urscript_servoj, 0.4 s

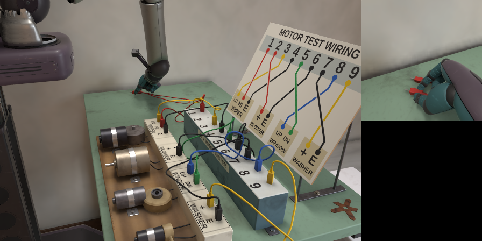R joints -10 74 11 96 -89 -40 67, 396 317 25, -51 39 -77, 61 79 0, 0, tips 16 38 123, 16 58 125, 7 44 64, -10 41 57, -22 41 52. Torso joints 799. Base. Camera 148 -930 489, 30 85 -43, 94 -33 0
servoj([-0.1752, 1.2854, 0.1996, 1.6760, -1.5584, -0.7060, 1.1671])
rq_move(255)
set_thumb([0.016, 0.038, 0.123])
set_index([0.016, 0.058, 0.125])
set_middle([0.007, 0.044, 0.064])
set_ring([-0.010, 0.041, 0.057])
set_little([-0.022, 0.041, 0.052])
set_torso([0.799])
set_base([0.000, 0.000, 0.0000])

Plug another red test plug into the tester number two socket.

servoj([-0.1889, 0.9082, 0.1337, 1.9114, -1.6516, -0.6083, 1.1368])
set_thumb([0.020, 0.068, 0.108])
set_index([0.022, 0.026, 0.108])
set_middle([0.007, 0.045, 0.063])
set_ring([-0.010, 0.042, 0.056])
set_little([-0.021, 0.041, 0.051])
set_base([0.000, 0.000, -0.0005])
